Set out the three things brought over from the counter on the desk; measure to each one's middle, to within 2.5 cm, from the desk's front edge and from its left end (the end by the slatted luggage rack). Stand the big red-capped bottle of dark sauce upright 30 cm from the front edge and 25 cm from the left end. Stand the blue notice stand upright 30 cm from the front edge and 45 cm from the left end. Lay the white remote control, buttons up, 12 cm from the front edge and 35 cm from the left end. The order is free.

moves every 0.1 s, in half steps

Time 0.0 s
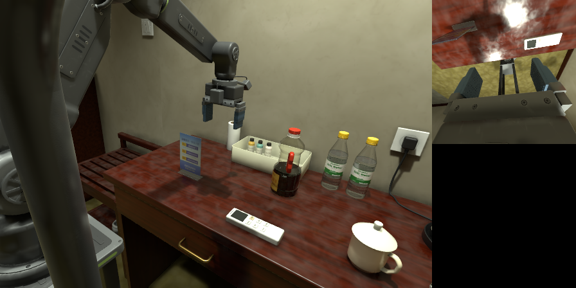C523 R507557413500600500584500445094

R500500500500500500474
R510500502
R526500504502500498500
R549500508507500495500
R575500513512500492500
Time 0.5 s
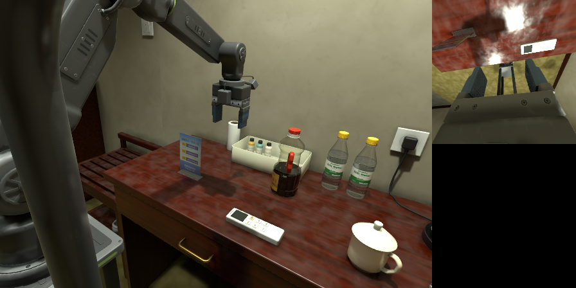C523 R515556414502600503584500445070

R593498514516500489500
R603494513520500487500
R605488514523500486500
R608482512523500486500
R606482512521500485500
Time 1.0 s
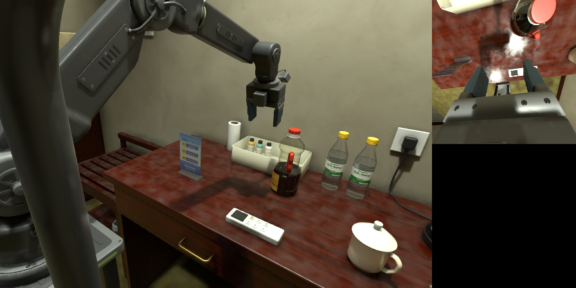C523 R539554417512597520584501445068

R608484512521500483500
R597494514521500485500
R584504516516500489500
R558514516511500494500
R532518514
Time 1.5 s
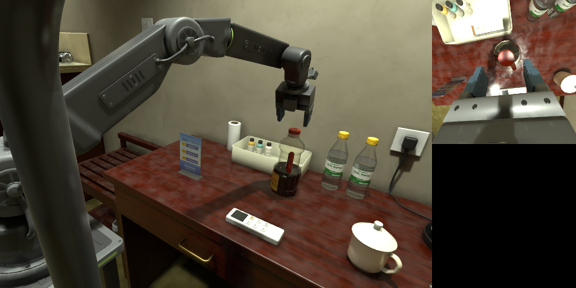C523 R562554421522591535584500445068

R513514506502502498500
R504506503
hold
hold
R500502502
R503510505
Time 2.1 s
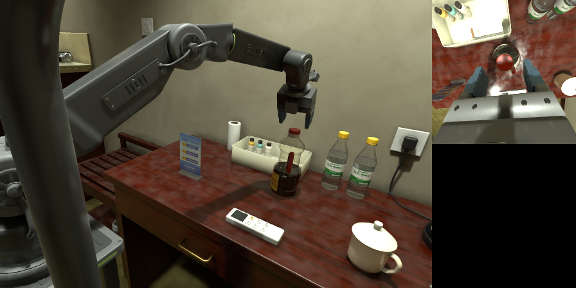C523 R564556422523591535583500445068

R507522507
R510534512
R511540516500500500460
R508536513500500500460
R507524509500500500460
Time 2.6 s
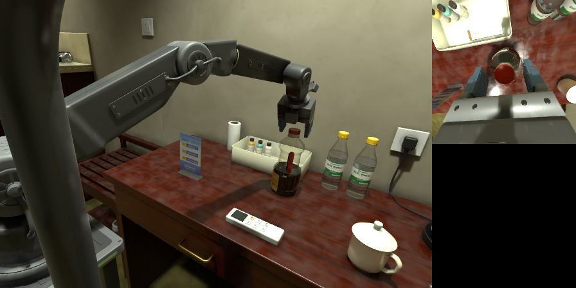C523 R566564425523591535583500445065

R505512505
R502508502500500500460
R500502500500500500460
R500500500500500500460
R500498500500500500490
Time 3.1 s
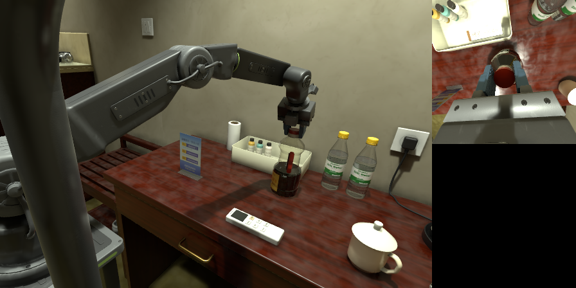C523 R567565426523591535583500445035

R500498500500500500490
R500498500500500500490
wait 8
R495486503
R486474510
R463466524500496498500
R439464536500490498500
R419472549502480500500
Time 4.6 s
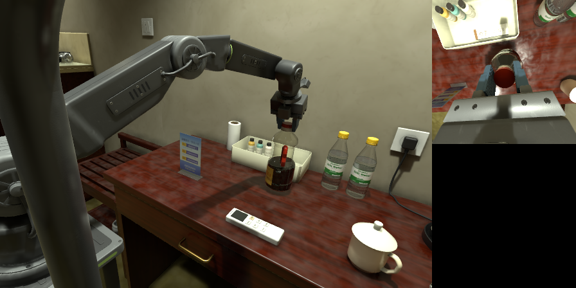C523 R562562429523591535584499446035

R410478556502472500500
R403486559500468500500
R403486559500468500500
R403490559500468502500
R403492559500468502500
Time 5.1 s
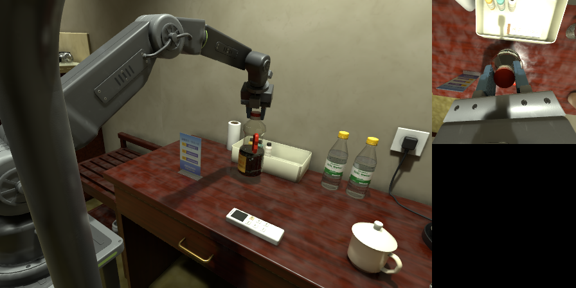C523 R535558446512591541596500473035

R403494561500468500500
R405492561502468500500
R405494561500468500500
R405498559500470500500
R405502559500470500500
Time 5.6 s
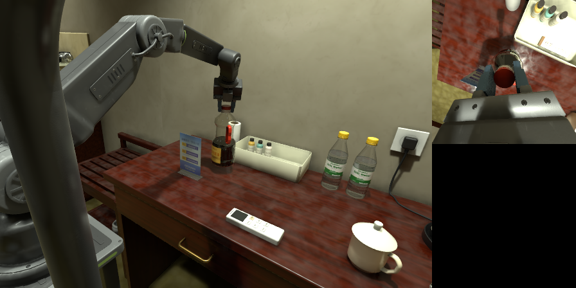C523 R509557462500591542600500501035

R407504557500470500500
R418506551500476500500
R437510540502484500500
R459514526502492500500
R478512512
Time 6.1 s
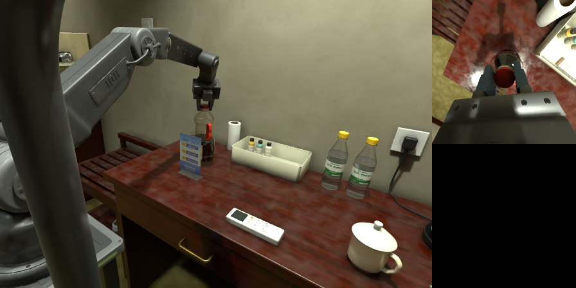C523 R490561474491590542598500520035

R493506503
hold
R500496500
hold
R500496500
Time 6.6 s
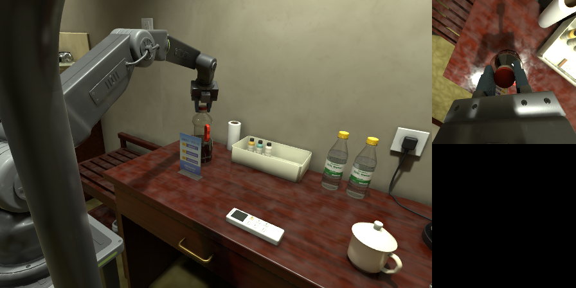C523 R489562474492590542598500520035

R500502500
R500508498
R500510498
R500506498
R502502500
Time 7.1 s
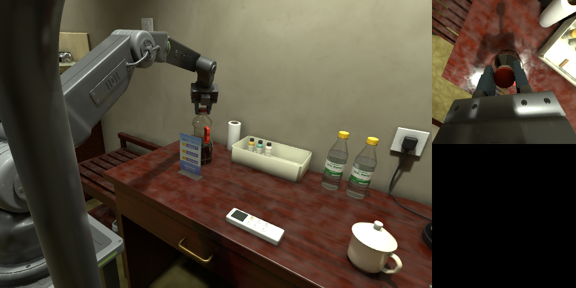C523 R489565474492590542598500520035

R500504500500500500527
R500502500
hold
hold
hold
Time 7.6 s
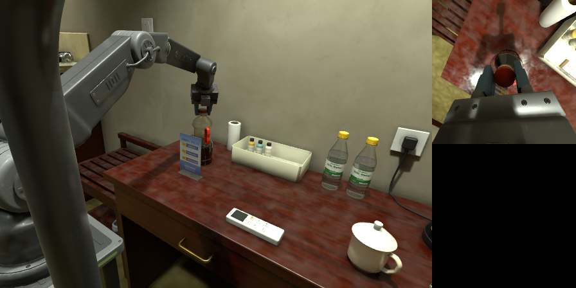C523 R489565475492590542598500520042

hold
hold
hold
hold
hold
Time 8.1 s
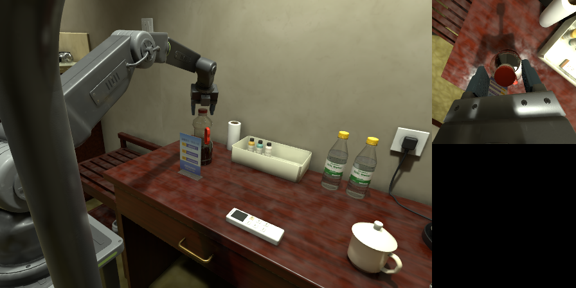C523 R489565474492590542598500520062

hold
hold
R500502500
hold
R500502500
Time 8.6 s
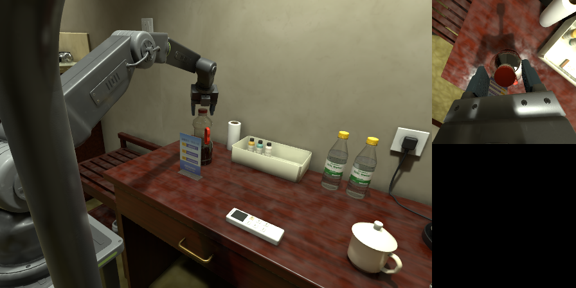C523 R489565474492590542598500520062

hold
hold
R501484492
R503466482498498500500
R503454470492492499500
R501456460486486498476
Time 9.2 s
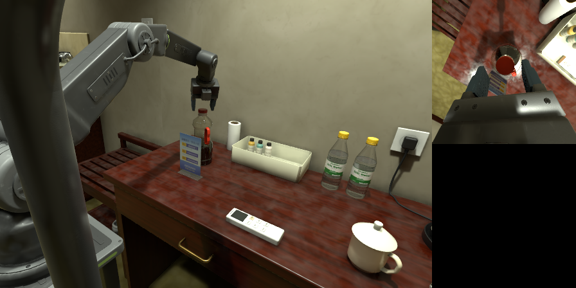C523 R489559470491592538597500524062

R496472453481480495500
R492492452475476492500
R489504456473474489500
R489510456473472489500
R489516458474472487500
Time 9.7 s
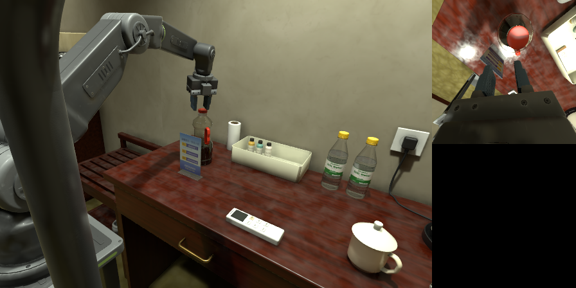C523 R487557459492598518590500543038

R489518460474474486500
R486518461474474486500
R484518463474472484500
R479520470477472482500
R476520476479474482500
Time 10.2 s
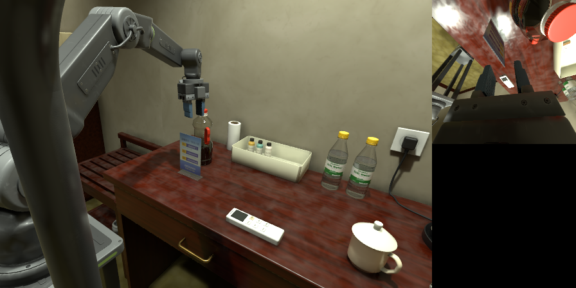C523 R483562449505600494577500564038

R472520487479474482500
R470522495479472480500
R478530498481472479500
R488536496483474479500
R499534494489482484500
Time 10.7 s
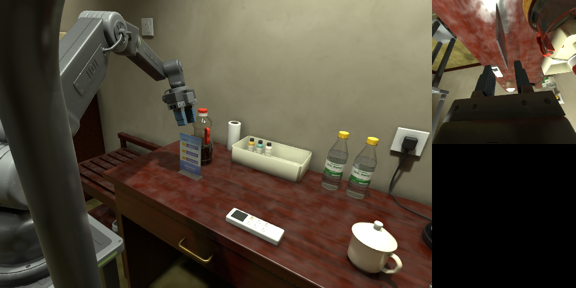C523 R478569447526594481559500581038

R503528494493490491500
R505516497
hold
hold
hold
R505512497
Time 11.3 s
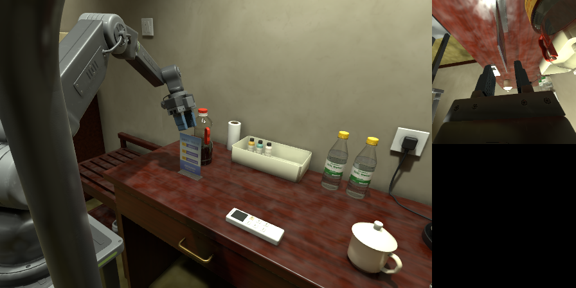C523 R478573446531593479555500583038

R509526495
R513542492
R516548489500500500462
R514542490
R509530493
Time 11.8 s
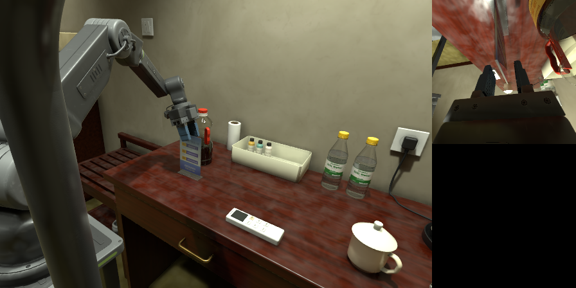C523 R481582444531593479555500583038

R505516497
R502508498
R502502500
hold
hold
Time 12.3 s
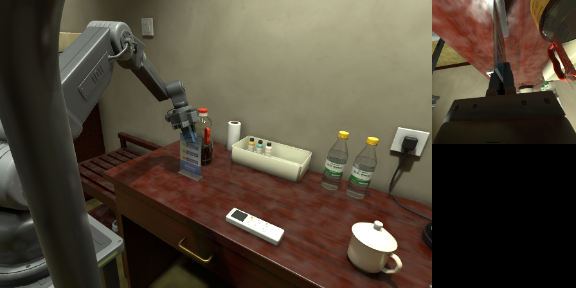C523 R482585443531593479555500583003

hold
R504486499
R513474494
R539466486500496500500
R564470478500492500500
